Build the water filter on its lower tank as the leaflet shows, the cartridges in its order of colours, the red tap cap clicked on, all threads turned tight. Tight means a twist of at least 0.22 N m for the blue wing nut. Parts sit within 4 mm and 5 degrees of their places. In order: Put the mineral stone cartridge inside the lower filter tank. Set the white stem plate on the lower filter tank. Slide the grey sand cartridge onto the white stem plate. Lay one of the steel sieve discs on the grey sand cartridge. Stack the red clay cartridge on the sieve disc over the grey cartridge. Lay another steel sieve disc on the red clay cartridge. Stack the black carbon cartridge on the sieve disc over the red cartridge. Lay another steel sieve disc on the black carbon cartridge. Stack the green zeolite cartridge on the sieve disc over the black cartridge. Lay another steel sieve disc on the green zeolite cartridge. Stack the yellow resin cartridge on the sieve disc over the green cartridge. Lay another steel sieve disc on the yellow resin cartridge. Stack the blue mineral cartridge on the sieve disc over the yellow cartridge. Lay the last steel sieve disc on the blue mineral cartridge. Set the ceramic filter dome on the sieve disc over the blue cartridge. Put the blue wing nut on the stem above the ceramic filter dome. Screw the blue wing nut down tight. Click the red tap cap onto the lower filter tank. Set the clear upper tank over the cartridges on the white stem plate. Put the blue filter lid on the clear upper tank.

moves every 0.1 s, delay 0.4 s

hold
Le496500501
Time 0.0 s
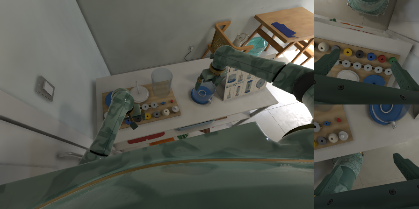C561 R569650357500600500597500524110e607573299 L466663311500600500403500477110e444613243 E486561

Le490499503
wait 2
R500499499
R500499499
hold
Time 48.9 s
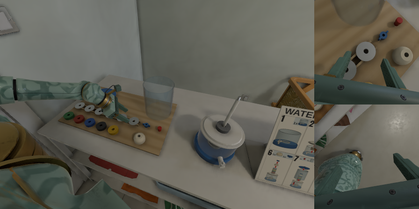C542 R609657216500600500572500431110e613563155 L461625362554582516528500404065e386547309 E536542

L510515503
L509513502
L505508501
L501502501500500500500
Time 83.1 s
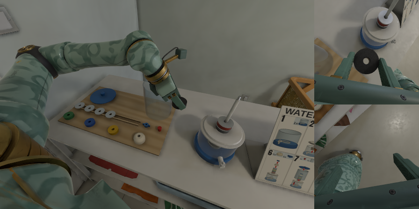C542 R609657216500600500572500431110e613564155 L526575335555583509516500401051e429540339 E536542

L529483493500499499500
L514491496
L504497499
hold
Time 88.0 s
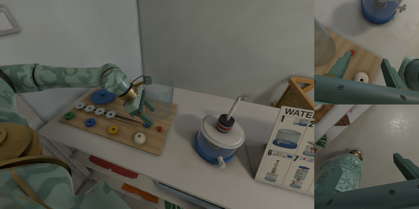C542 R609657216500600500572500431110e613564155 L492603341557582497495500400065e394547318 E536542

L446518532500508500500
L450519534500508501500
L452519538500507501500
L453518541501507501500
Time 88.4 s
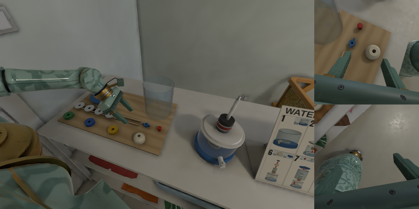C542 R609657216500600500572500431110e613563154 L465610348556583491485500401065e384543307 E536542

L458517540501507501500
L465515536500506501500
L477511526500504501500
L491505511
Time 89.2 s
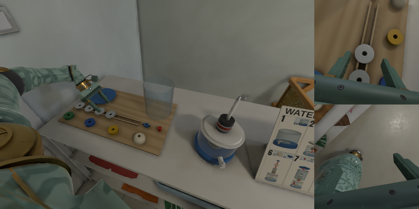C542 R609657216500600500572500431110e613563154 L427624378554582481467500406065e398551322 E536542

L501500500
L504505499
L508514496
L511519495
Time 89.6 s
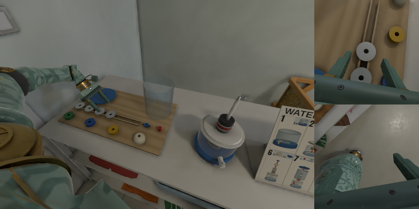C542 R609657216500600500572500431110e613563155 L426624379553582481466500406065e399552323 E536542

L512519495
L511517496
L509515496
L507511497
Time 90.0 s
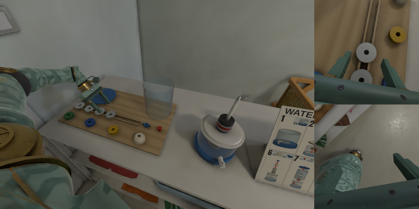C542 R609657216500600500572500431110e613563155 L429628378553583480466500406065e400553323 E536542

hold
hold
hold
L500499500500500500460
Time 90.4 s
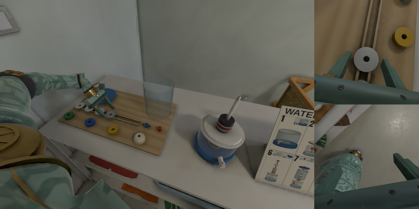C542 R609657216500600500572500431110e613563155 L433635377553583481466500406065e401555324 E536542

L500499500500500500460
L500500500500500500460
L500500499500500500490
L502490499500500500490
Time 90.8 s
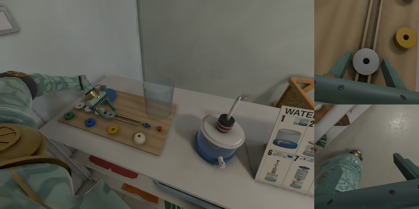C542 R609657216500600500572500431110e613563155 L434636376553583481466500406064e401556324 E536542

L504473498500500500490
L516463493500498500500
L533463486500495500500
L546465482500494500500
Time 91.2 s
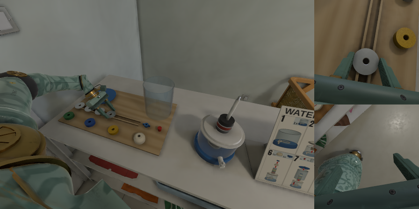C542 R609657216500600500572500431110e613563155 L434636376553583480465500406052e401556324 E536542

L551468480500493499500
L553469479500493499500
L553470478500493499500
L553470478500493499500
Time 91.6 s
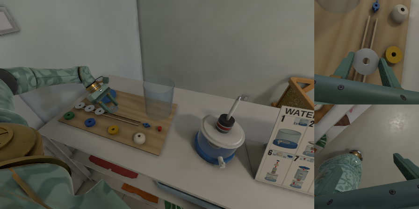C542 R609657216500600500572500431110e613563155 L444621372553583483470500405052e395549319 E536542

L553471478499493499500
L553471478499493499500
L553470478500493499500
L553470478500493500500e520498520
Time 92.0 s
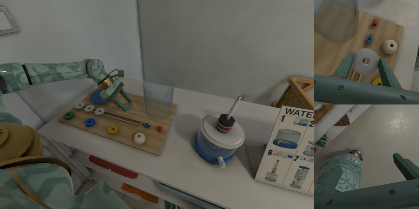C542 R609657216500600500572500431110e613563155 L467608363555583490480501402052e391546316 E536542

L552471479500493500500e526495523
L552471479500493499500
L553471478499493499500
L552470478499493500500
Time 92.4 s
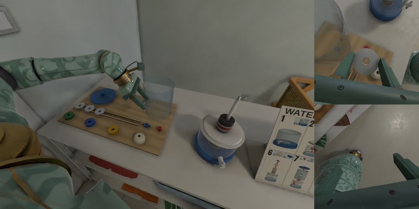C542 R609657216500600500572500431110e613563155 L493594352556583496492500400052e398546323 E536542

L553470478500493500500
L553470478500493499500
L553470478500493499500
L551471479500493499500
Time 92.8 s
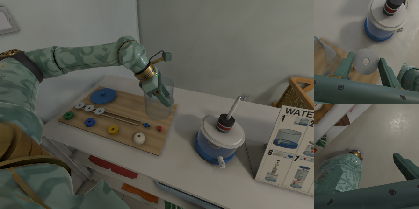C542 R609657216500600500572500431110e613563155 L513583345556583500501500400052e409544331 E536542

L550472479500493499500
L544475482500494500500e550477500
L534481486501495500500
L520488491
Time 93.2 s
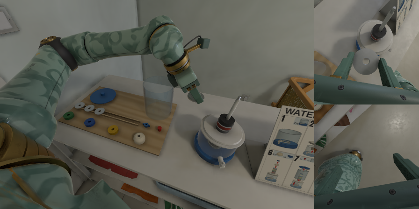C542 R609657216500600500572500431110e613563155 L536570335556583506511500401052e433539340 E536542

L508495496500499499500
hold
hold
hold
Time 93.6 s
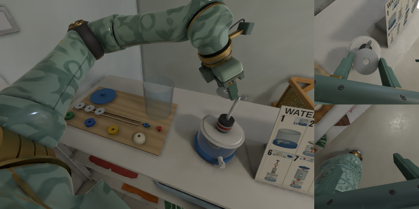C542 R609657216500600500572500431110e613563155 L554560328555583512520501402052e456529341 E536542

L510500502
L520501505
L524502505
L520502504
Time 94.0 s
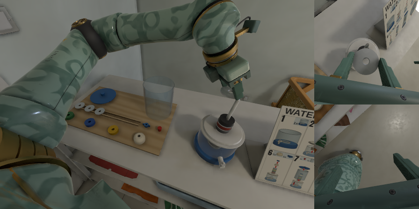C542 R609657216500600500572500431110e613563155 L555560328555583511520500402052e457529341 E536542

L513505503
L506508501
L502512500
L500514500
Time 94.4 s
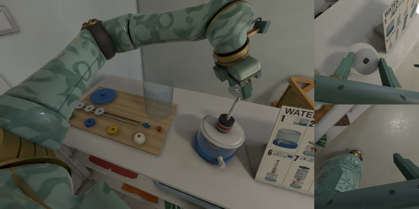C542 R609657216500600500572500431110e613563155 L564561330555583511520500402052e465529339 E536542

L499515500
L499518500
L499527500
L499536500
